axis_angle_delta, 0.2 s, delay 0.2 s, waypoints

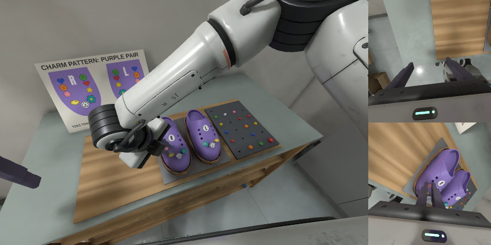R 389 24 926, 34 -26 -90, 64 -64 43, 13. L 270 369 1022, 0 0 -100, 22 -98 0, 110. Base. Head -7 49. Camera 146 -9 1335, 65 -8 -76, -12 -99 0

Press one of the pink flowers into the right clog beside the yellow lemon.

right position: 0.1 -0.2 -0.4; rotation: 0.47 0.76 0.45 0.5; gripper: 0.4
left position: 0.0 0.1 0.0; rotation: -0.92 0.26 0.30 0.4
head: -0.1 0.0
